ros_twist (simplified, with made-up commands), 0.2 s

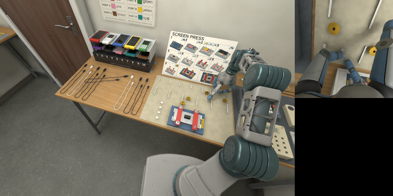R 645 -230 18, 0 0 -100, 66 75 0, 14, tips 0 -16 157, 124 0 138, 0 17 158, -124 0 138. Base. Camera 13 173 691, 59 8 -80, 13 -99 0

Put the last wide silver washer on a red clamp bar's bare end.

twist: {linear: {x: 0.000, y: 0.000, z: 0.000}, angular: {x: 0.00, y: 0.00, z: 0.00}}
gripper: {position: 0.012}
thumb: {thumb_x: 0.000, thumb_y: 0.012, thumb_z: 0.000}
index: {index_x: 0.000, index_y: 0.000, index_z: 0.000}
middle: {middle_x: 0.000, middle_y: -0.013, middle_z: 0.000}
ring: {ring_x: 0.000, ring_y: 0.000, ring_z: 0.000}
cmd_vel: {linear: {x: 0.000, y: 0.000}, angular: {z: 0.00}}
